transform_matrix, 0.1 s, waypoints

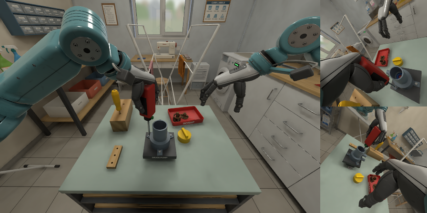R 515 -200 1066, 0 0 -100, 43 90 0, 89, tips 15 -5 124, 23 99 126, 7 99 125. L 501 44 1076, 3 -3 -100, -81 58 -4, 37, tips 21 -21 124, 23 -75 125, 6 -70 125. Base. Head 0 35. Camera 197 0 1282, 82 0 -57, 0 -100 0
right matrix: -0.905 0.426 -0.004 0.515 0.426 0.905 0.000 -0.200 0.003 -0.001 -1.000 1.066; gripper: 0.089; thumb: 0.015 -0.005 0.124; index: 0.023 0.099 0.126; middle: 0.007 0.099 0.125
left matrix: -0.585 -0.810 0.028 0.501 -0.811 0.585 -0.028 0.044 0.006 -0.040 -0.999 1.076; gripper: 0.037; thumb: 0.021 -0.021 0.124; index: 0.023 -0.075 0.125; middle: 0.006 -0.070 0.125
base: 0.000 0.000 0.000
head: -0.001 0.612

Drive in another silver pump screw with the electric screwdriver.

right matrix: -0.905 0.426 -0.007 0.515 0.426 0.905 0.005 -0.199 0.008 0.001 -1.000 1.065; gripper: 0.088; thumb: 0.015 -0.005 0.125; index: 0.023 0.098 0.125
left matrix: -0.551 -0.834 0.030 0.501 -0.835 0.550 -0.027 0.044 0.006 -0.040 -0.999 1.086; gripper: 0.021; thumb: 0.019 -0.047 0.117; index: 0.023 -0.074 0.125; middle: 0.006 -0.055 0.120
head: -0.003 0.616
